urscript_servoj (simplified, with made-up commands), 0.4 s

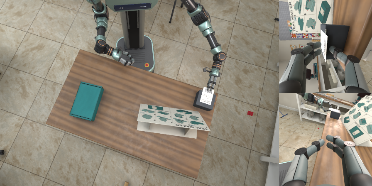R joints -18 -2 127 61 -78 9, 390 -30 134, 35 86 -36, 93 -27 27, 4, tips 0 -11 145, 12 10 146, -12 10 146. L joints 10 42 57 132 -45 -100, 618 493 76, 89 -40 -20, -19 8 -98, 20, tips 0 19 146, 12 -19 146, -12 -18 147. Torso joints 710. Base. Camera 923 -15 1327, -24 1 -97, 8 100 -1
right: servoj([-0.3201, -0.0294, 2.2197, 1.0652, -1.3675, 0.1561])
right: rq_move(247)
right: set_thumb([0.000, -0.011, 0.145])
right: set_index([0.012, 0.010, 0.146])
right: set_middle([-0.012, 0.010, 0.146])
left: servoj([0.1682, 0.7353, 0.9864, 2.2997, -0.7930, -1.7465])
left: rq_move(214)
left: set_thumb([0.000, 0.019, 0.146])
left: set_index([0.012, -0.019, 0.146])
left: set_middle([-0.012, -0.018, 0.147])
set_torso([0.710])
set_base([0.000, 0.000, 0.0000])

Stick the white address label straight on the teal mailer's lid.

right: set_index([0.012, 0.009, 0.146])
left: servoj([0.1735, 0.7328, 0.9807, 2.2932, -0.7946, -1.7457])
left: rq_move(245)
left: set_thumb([0.000, 0.010, 0.146])
left: set_index([0.012, -0.011, 0.146])
left: set_middle([-0.012, -0.011, 0.147])
set_base([0.000, 0.000, 0.0001])
